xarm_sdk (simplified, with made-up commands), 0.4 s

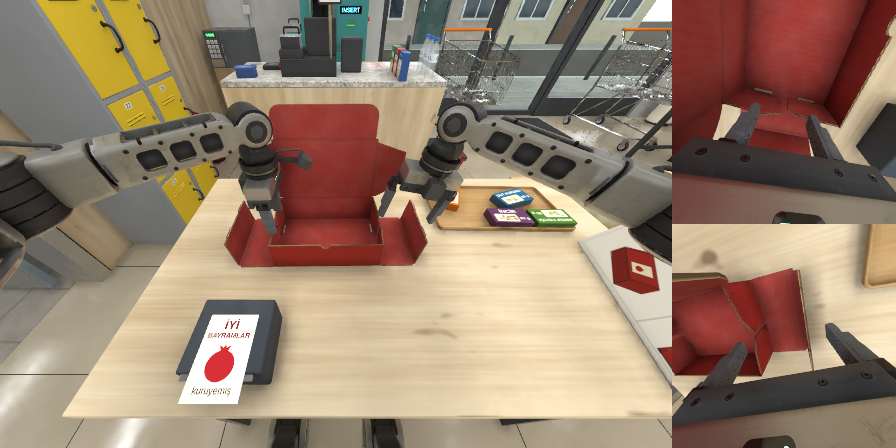R 499 -165 92, 0 21 -98, 2 -98 -21, 110. L 498 142 84, 1 0 -100, -100 -1 -1, 65. Base. Head 0 45. Camera 120 -1 439, 71 0 -71, 0 -100 0
right.set_servo_cartesian([498.8, -164.7, 91.8, -167.9, 0.0, 0.9])
right.set_gripper_position(850)
left.set_servo_cartesian([498.4, 141.8, 83.5, -179.6, -0.2, -89.3])
left.set_gripper_position(500)
base.move(0.0, 0.0, 0.0)
head.move(-0.1, 45.1)

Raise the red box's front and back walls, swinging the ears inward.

right.set_servo_cartesian([499.1, -149.1, 70.3, -171.4, -0.2, 0.6])
left.set_servo_cartesian([494.4, 141.7, 74.5, -179.6, 0.3, -89.3])
left.set_gripper_position(562)
base.move(0.0, 0.1, 0.0)
